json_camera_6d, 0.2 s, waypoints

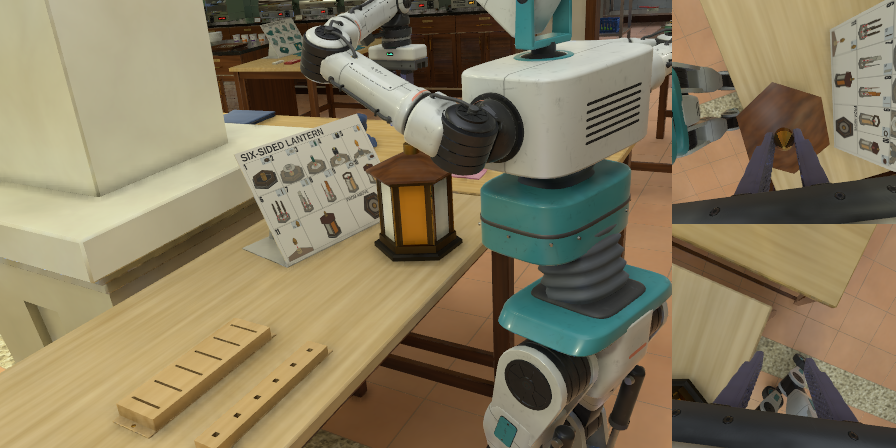R 513 -173 1653, 11 92 38, 94 2 -34, 62. L 149 -234 1465, 11 92 37, -71 -19 68, 29. Base. Camera 1502, -11 -92 -38
{"right": {"position": [0.513, -0.173, 1.653], "rotation": [0.320, -0.398, 0.860, 0.940, 0.023, -0.339], "gripper": 0.062}, "left": {"position": [0.149, -0.234, 1.465], "rotation": [-0.695, 0.336, -0.636, -0.711, -0.191, 0.676], "gripper": 0.029}, "base": [0.000, 0.000, 0.000]}

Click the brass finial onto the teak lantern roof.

{"right": {"position": [0.513, -0.173, 1.653], "rotation": [0.320, -0.397, 0.860, 0.941, 0.024, -0.339], "gripper": 0.062}, "left": {"position": [0.165, -0.232, 1.478], "rotation": [-0.694, 0.344, -0.633, -0.712, -0.196, 0.674], "gripper": 0.018}, "base": [0.000, 0.000, 0.000]}
